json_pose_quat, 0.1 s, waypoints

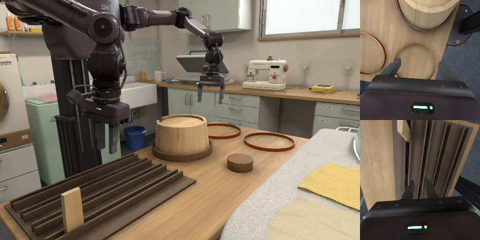R 513 -311 170, -11 -2 -99, -99 -11 12, 30. L 450 357 171, 0 -21 -98, -100 -4 0, 100. Base. Camera 1026 -700 401, -56 79 -26, 82 57 -3
{"right": {"position": [0.513, -0.311, 0.170], "rotation": [0.045, 0.743, -0.667, -0.036], "gripper": 0.030}, "left": {"position": [0.450, 0.357, 0.171], "rotation": [0.075, 0.717, -0.689, 0.075], "gripper": 0.100}, "base": [0.000, 0.000, 0.000]}

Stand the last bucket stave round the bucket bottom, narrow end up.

{"right": {"position": [0.535, -0.371, 0.167], "rotation": [0.040, 0.710, -0.702, -0.036]}, "left": {"rotation": [0.070, 0.716, -0.689, 0.080]}, "base": [0.000, 0.001, 0.000]}
